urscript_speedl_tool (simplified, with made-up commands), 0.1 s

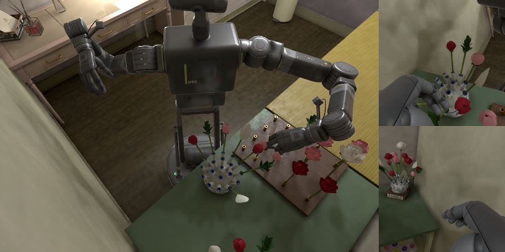R -343 672 659, 46 86 -23, -3 -25 -97, 96, tips 15 -12 123, 21 106 124, 4 106 125, -13 107 122, -28 104 102. L 305 797 442, -9 98 18, 99 8 8, 28, tips 15 -25 124, 24 -68 125, 6 -68 125, -10 -40 66, -22 -39 59. Base. Camera 1092, -3 83 55, 100 3 0

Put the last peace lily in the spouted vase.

right: speedl(in_tool([0.000, 0.000, 0.000, 0.00, 0.00, 0.00]), a=5)
right: rq_move(0)
right: set_thumb([0.000, 0.000, 0.000])
right: set_index([0.000, 0.000, 0.000])
right: set_middle([0.000, 0.000, 0.000])
right: set_ring([0.000, 0.000, 0.000])
right: set_little([0.000, 0.000, 0.000])
left: speedl(in_tool([0.064, 0.017, 0.021, -0.04, -0.14, 0.66]), a=5)
left: rq_move(180)
left: set_thumb([0.000, 0.000, 0.000])
left: set_index([0.000, 0.000, 0.000])
left: set_middle([0.000, 0.000, 0.000])
left: set_ring([0.000, 0.000, 0.000])
left: set_little([0.000, 0.000, 0.000])
set_base([0.000, 0.000, 0.00])
